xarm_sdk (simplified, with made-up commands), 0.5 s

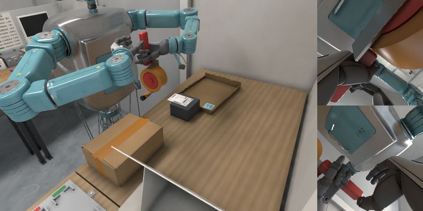R 340 -68 428, -2 99 11, -100 -2 0, 44, tips 15 17 124, 21 76 126, 4 76 125. L 341 -66 374, -10 -99 7, 99 -9 7, 0, tips 45 -72 101, 15 -35 82, 5 -34 72. Base. Camera 830 -610 645, -49 66 -57, 83 56 -6
right.set_servo_cartesian([339.5, -67.8, 427.9, -0.4, 83.4, 91.0])
right.set_gripper_position(389)
right.move_thumb(15.3, 17.3, 124.1)
right.move_index(21.1, 76.0, 125.9)
right.move_middle(3.9, 76.3, 125.4)
left.set_servo_cartesian([341.2, -66.5, 374.3, 47.4, 84.3, -48.0])
left.set_gripper_position(0)
left.move_thumb(45.3, -72.5, 100.8)
left.move_index(15.1, -35.2, 82.0)
left.move_middle(5.1, -34.0, 71.8)
base.move(0.0, 0.0, 0.0)

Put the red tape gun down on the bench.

right.set_servo_cartesian([337.1, -22.5, 430.9, -9.0, 83.6, 82.0])
right.set_gripper_position(250)
right.move_thumb(16.0, 29.1, 123.2)
right.move_index(21.0, 66.0, 124.5)
right.move_middle(3.9, 69.6, 124.9)
left.set_servo_cartesian([341.0, -66.4, 374.9, 51.6, 84.5, -43.9])
left.move_thumb(42.6, -87.4, 86.6)
left.move_index(14.0, -32.1, 79.1)
left.move_middle(5.0, -35.6, 71.2)
base.move(-0.1, -0.2, 0.0)
